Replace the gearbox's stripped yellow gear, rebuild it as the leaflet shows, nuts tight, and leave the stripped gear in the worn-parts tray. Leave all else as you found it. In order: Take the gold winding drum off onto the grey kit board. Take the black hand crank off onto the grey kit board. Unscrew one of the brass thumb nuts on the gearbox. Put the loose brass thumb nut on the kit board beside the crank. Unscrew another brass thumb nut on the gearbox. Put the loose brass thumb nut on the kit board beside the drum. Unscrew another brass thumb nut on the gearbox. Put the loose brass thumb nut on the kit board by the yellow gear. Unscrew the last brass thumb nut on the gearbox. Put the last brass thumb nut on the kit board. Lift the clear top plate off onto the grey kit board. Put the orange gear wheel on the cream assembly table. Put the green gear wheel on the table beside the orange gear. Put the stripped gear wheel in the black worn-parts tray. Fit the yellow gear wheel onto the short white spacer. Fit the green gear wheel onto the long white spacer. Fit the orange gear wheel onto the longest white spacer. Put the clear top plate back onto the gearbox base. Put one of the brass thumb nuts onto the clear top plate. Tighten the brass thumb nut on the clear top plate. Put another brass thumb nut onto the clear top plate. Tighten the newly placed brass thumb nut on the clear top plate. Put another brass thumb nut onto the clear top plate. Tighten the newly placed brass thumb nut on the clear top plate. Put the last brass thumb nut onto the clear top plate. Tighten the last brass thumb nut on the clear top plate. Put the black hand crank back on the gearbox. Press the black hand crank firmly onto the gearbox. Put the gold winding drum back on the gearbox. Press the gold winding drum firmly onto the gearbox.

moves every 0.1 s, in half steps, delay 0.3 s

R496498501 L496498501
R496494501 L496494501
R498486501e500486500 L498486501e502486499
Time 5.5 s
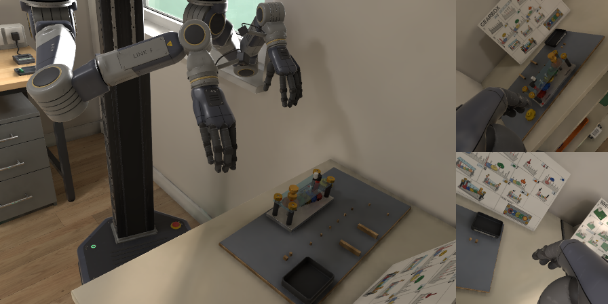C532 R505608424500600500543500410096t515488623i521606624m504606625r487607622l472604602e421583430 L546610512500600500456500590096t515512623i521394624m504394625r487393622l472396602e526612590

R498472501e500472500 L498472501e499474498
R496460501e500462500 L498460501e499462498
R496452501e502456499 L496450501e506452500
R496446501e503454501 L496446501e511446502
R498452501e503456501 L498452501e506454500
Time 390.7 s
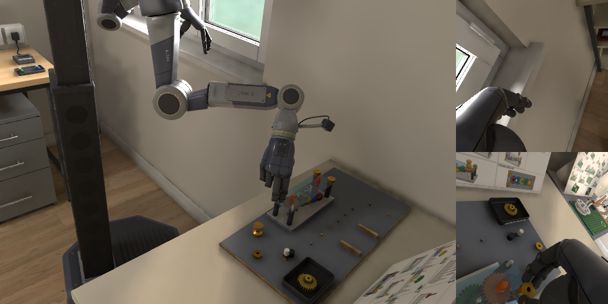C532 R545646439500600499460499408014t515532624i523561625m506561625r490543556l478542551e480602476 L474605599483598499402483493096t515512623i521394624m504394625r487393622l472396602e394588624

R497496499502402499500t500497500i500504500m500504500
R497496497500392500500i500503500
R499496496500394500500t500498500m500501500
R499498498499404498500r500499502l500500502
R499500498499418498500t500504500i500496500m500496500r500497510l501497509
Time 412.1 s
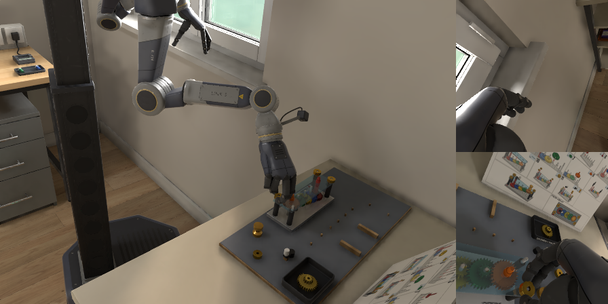C532 R545646439500600501517501401014t514533624i523562625m506562624r491540560l479540554e466605480 L474605599483598498402483493096t515512623i521394624m504394625r487393622l472396602e395588624

R497500497501536502500t500500499i500501500m500501500r500500501l500500501
R497500497503480501500t500498500i500502500m500502500
R497498499502426499500t501498500i500503500m500503500
R496496499500398500500
R495494498500392500500m500501500
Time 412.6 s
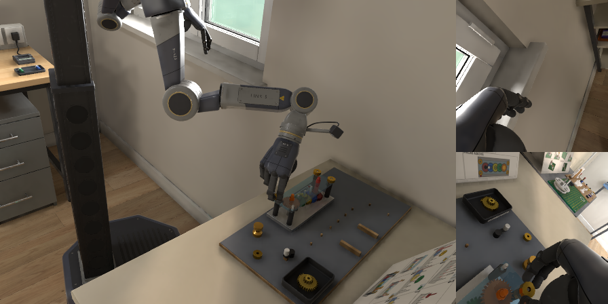C532 R545646439500600500454500411017t513531624i523563625m506562624r491540558l479540553e478602473 L475605599483598499402483493096t515512623i521394624m504394625r487393622l472396602e394588624

R499496496499398498500m500499500
R499500498499408498500m500499500
R499500498497420499500t501500501i500498501m501498501r499500507l500499506
R499502498497452497500t501499501i500497501m501498501
R498504501t501501500i500501500m500501500
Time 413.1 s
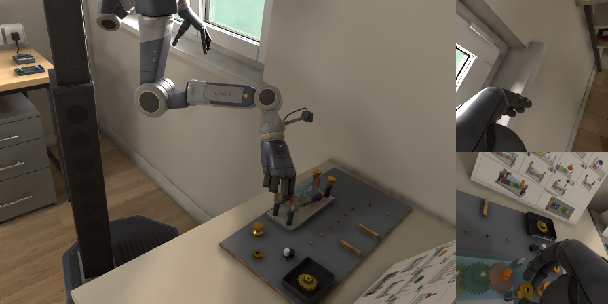C532 R545646438499600501544501410021t514529624i523565625m506564624r491540559l479540553e458606487 L474605599483598499402483493096t515512623i521394624m504394625r487393622l472396602e395588624

Rt501507498i500499499m500499499r500501500l500500501
R497498499502508499500t501514496i499495498m500495498r500500497l501500497
R499496498503538501500t501516496i499492498m500493498
R501496496500570500500r500500497
R501496496498590501500r500500497l501501498
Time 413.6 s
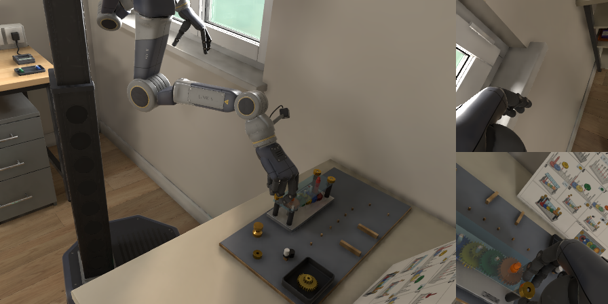C532 R545646439500600500567500426017t515531624i523564625m506563624r490540565l478539559e456605490 L474605599483598499402483493096t515512623i521394624m504394625r487393622l472396602e395588624

R499494496498602501500t503514496i499495499l501501498
R499496498500608500500r500500497l500500498e586486432
R499498498500610500500t503513496i499496499l500500498
R497496499498584501500t501506498i500498499m500497499r500500499l500500499
R497498499499540503500t499500500i501500500m500501500r500500501l500500501
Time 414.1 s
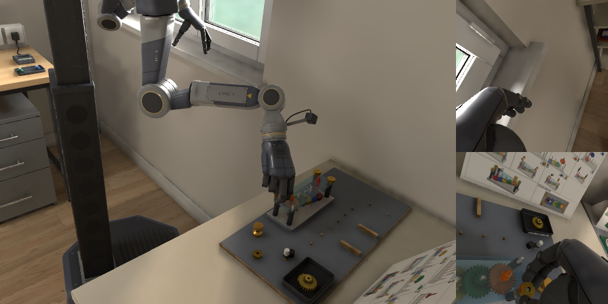C532 R545646439500600500498500400014t514533624i523562625m506562625r490540560l479540555e470604476 L474605599483598498402483493096t515512623i521394624m504394625r487393622l472396602e395588624

R497498499501484502500t500498500i500501500m500502500
R497498499502432499500t500498500i500503500m500503500
R496496499502402499500t501498500i499503500m500503500
R497494497500396500500i500502500m500501500
R499496496500400500500
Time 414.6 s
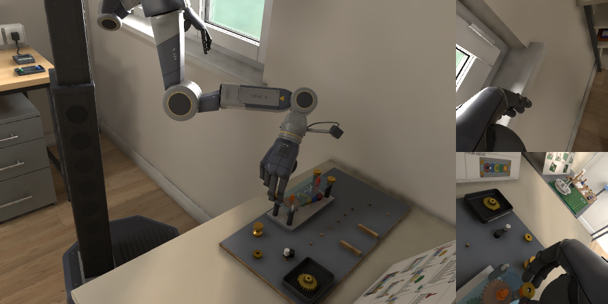C532 R545646439500600500466500406018t514530624i524563625m506563625r490540560l479540555e474603474 L475605599483598499402483493096t515512623i521394624m504394625r487393622l472396602e394588624

R498502501500406500500t500499500r500500501l501500501
R499506503499416498500
R498504501499446496500m500501500r500500502l500500502
R497500499499478496500i500501500r500500502
Rr500500502l500500502
